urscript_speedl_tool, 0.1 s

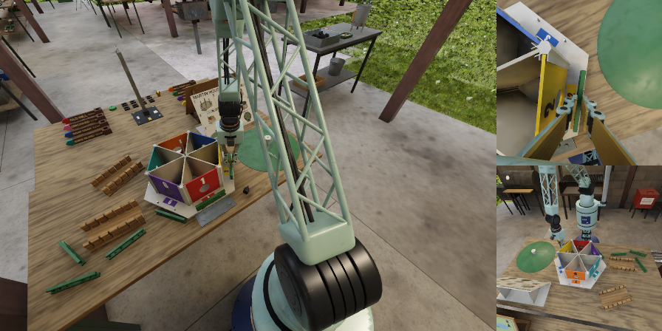R -93 749 692, -5 100 -1, 99 5 12, 11. Base. Camera 848, 0 74 67, 100 0 0

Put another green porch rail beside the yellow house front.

speedl(in_tool([0.000, 0.001, 0.010, 0.00, 0.00, 0.00]), a=5)
rq_move(255)
set_base([0.000, 0.000, 0.00])
